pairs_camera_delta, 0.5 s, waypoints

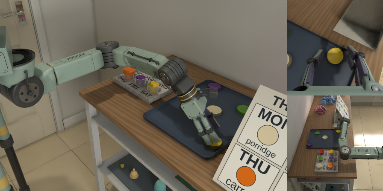R 229 118 885, 57 78 25, -34 50 -79, 68. Base. Camera 629, 0 -84 -54

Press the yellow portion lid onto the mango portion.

position x=+0 y=+17 z=+12 grip=-25 | base forward=+0 left=+0 turn_left=+0.0
